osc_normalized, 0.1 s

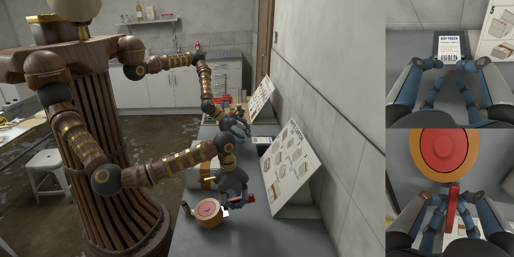R 798 -76 842, 11 7 -99, 20 97 9, 14, tips 0 -15 176, 24 10 176, 13 19 173, -11 -7 174. L 663 445 864, 69 27 -67, 70 -49 52, 50, tips 0 35 179, 35 0 179, 0 -35 179, -35 0 179. Base. Camera 1067 -782 1544, -47 77 -43, 87 49 -7

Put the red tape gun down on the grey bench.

[0.021, 0.008, -0.067, -0.027, 0.033, 0.006, 1.00, 0.000, 0.000, 0.000, 0.000, 0.000, 0.000, 0.000, 0.000, 0.000, 0.000, 0.000, 0.000, 0.000, 0.000, 0.000, 0.000, 0.000, 0.000, 0.49, 0.000, 0.000, 0.000, 0.000, 0.000, 0.000, 0.000, 0.000, 0.000, 0.000, 0.000, 0.000, 0.000, 0.000, 0.000]
